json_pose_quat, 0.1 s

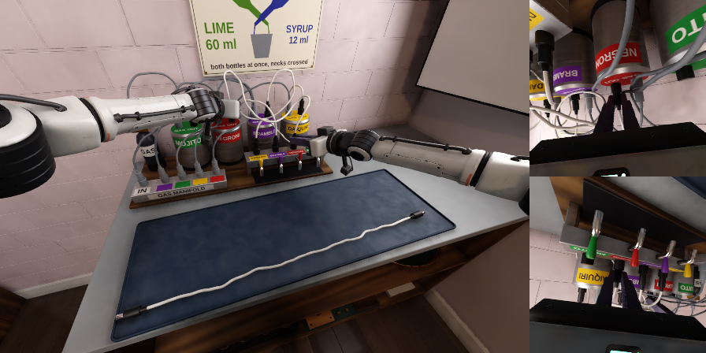R 753 -184 124, 82 44 -37, -47 88 0, 16. L 832 41 205, 89 -20 -41, 21 98 0, 16. Base. Camera 155 -9 471, 76 -8 -65, -11 -99 0
{"right": {"position": [0.753, -0.184, 0.124], "rotation": [0.546, -0.200, 0.802, 0.135], "gripper": 0.016}, "left": {"position": [0.832, 0.041, 0.205], "rotation": [0.542, 0.091, 0.834, -0.059], "gripper": 0.016}, "base": [0.000, 0.000, 0.000]}

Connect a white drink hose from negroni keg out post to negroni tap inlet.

{"right": {"position": [0.754, -0.184, 0.129], "rotation": [0.551, -0.199, 0.799, 0.137], "gripper": 0.027}, "left": {"position": [0.833, 0.041, 0.208], "rotation": [0.545, 0.089, 0.831, -0.062], "gripper": 0.027}}
